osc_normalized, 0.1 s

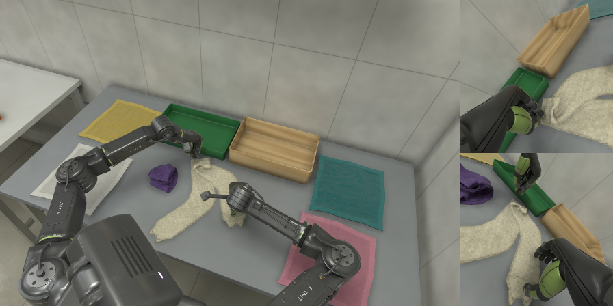R 502 -76 52, 0 1 -100, 97 25 0, 58, tips 15 10 124, 21 83 125, 4 83 125, -13 83 122, -28 86 109. L 648 135 79, -2 0 -100, -89 46 2, 0, tips 14 -43 123, 22 -51 126, 3 -50 125, -12 -51 122, -28 -53 109. Base. Camera -68 -221 972, 64 19 -74, 31 -95 3

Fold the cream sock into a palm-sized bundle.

[0.000, 0.000, 0.000, 0.000, 0.000, 0.000, -0.20, 0.000, 0.000, 0.000, 0.000, 0.000, 0.000, 0.000, 0.000, 0.000, 0.000, 0.000, 0.000, 0.000, 0.000, 0.000, 0.004, -0.004, -0.007, 0.000, 0.000, 0.000, 1.00, 0.000, 0.000, 0.000, 0.000, 0.000, 0.000, 0.000, 0.000, 0.000, 0.000, 0.000, 0.000, 0.000, 0.000, 0.000, 0.000, 0.000, 0.000]
